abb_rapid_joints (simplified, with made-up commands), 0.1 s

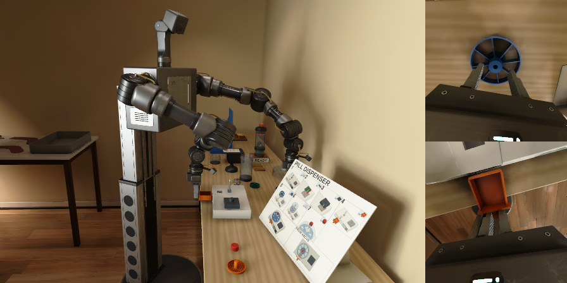R joints 67 -12 -126 113 -70 -32 13, 227 -15 25, 1 0 -100, 40 -92 0, 13. L joints 82 12 -127 50 -54 16 -32, 635 240 68, 0 0 -100, 20 -98 0, 54. Torso joints 896. Base. Camera 756 -1108 630, -37 89 -26, 92 39 2
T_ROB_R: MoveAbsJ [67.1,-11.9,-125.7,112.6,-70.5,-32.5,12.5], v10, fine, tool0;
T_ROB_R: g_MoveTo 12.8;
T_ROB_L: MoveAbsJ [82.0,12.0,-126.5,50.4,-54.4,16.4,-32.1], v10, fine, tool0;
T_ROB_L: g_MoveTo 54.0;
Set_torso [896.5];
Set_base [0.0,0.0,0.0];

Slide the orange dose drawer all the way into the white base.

T_ROB_R: MoveAbsJ [67.6,-11.6,-125.0,111.4,-69.9,-31.5,10.8], v50, fine, tool0;
T_ROB_R: g_MoveTo 7.3;
T_ROB_L: MoveAbsJ [82.0,11.9,-126.5,50.3,-54.4,16.4,-32.1], v10, fine, tool0;
Set_base [0.1,0.0,0.0];
